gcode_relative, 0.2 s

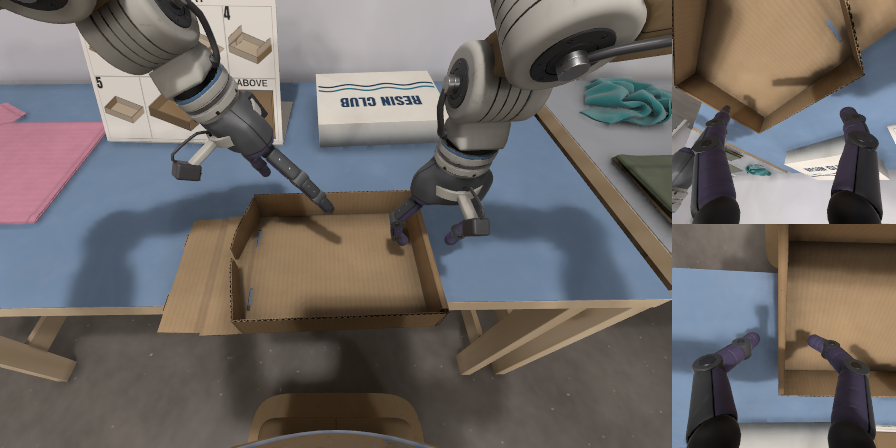R 366 -138 872, 0 0 -100, -2 100 0, 56, tips 0 -37 146, 0 36 146. L 415 65 934, 11 -40 -91, 69 69 -22, 126, tips 0 75 146, 0 -74 147. Base. Head 0 52. Camera 112 0 1233, 61 0 -79, 0 -100 0

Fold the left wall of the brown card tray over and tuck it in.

T1 G91 G1 X0.4 Y2.6 Z8.4 A0.0 B0.0 C1.9 S64.3
T1 M100 (thumb) 0.0 -3.0 -0.1
T1 M100 (index) 0.0 2.3 0.0
T2 G91 G1 X-12.9 Y25.8 Z-3.3 A0.3 B1.8 C4.0 S126.1
